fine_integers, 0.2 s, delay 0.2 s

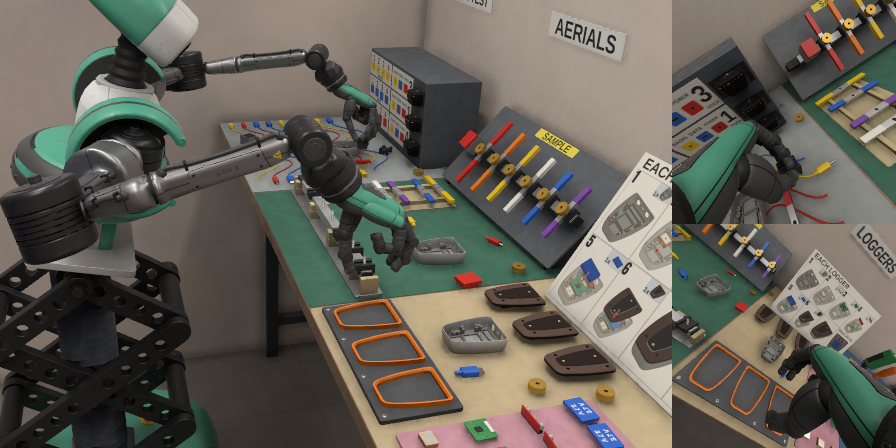R 397 -502 172, 0 0 -100, 100 2 0, 51, tips 16 14 124, 24 79 125, 6 80 125, -10 40 66, -21 39 60. L 643 289 86, -2 -20 -98, -99 11 0, 9, tips 19 -34 123, 22 -49 121, 6 -67 126, -10 -43 56, -22 -42 51. Base. Camera 64 -1384 670, 27 86 -42, 96 -28 4
39699,-50208,17244,21963,22456,-42,5077,1550,1356,12418,2379,7903,12530,646,7963,12505,-977,4031,6579,-2143,3891,5957,64334,28942,8554,19970,-22220,2081,900,1929,-3398,12309,2198,-4935,12110,637,-6662,12631,-993,-4308,5585,-2179,-4164,5109,0,0,0

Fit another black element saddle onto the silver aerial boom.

39705,-50212,17233,21963,22456,-42,5064,1563,1416,12438,2384,7917,12530,643,7969,12501,-979,4035,6580,-2160,3889,5932,59865,19369,9190,15032,-25534,1579,0,1429,-5398,11509,2189,-4881,12089,537,-4662,11731,-1015,-4360,5550,-2144,-4163,5111,-5,-8,2
